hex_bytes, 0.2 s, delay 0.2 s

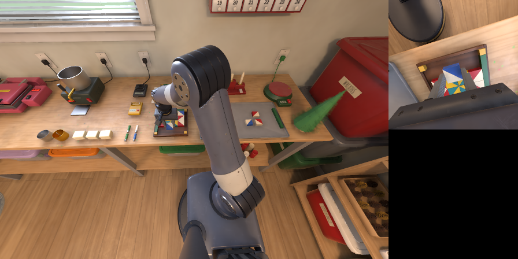R -142 615 426, 0 100 1, -100 0 -4, 39. Base. Camera 687, 0 84 54, 100 0 0

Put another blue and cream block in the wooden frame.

7F88A4858800800800AC6800800800
